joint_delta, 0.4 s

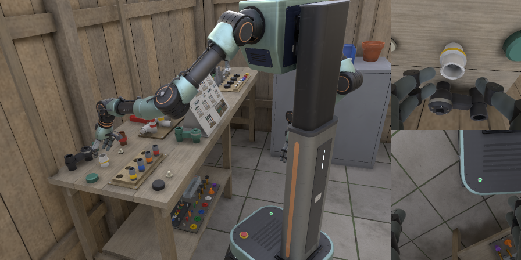R joints -40 0 92 0 -52 -90, 119 -236 620, 0 0 -100, 0 100 0, 126, tips 0 -75 146, 12 74 147, -12 74 147. L joints 10 48 65 42 -60 -77, 508 644 860, 35 20 -91, -50 87 0, 51, tips 0 34 145, 12 -34 146, -12 -34 147. Torso joints 788. Base. Camera -625 957 1451, 72 -54 -43, -63 -78 -8

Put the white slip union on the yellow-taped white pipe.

L519467444480535470485t500492500i500508500m500508500 B500500500
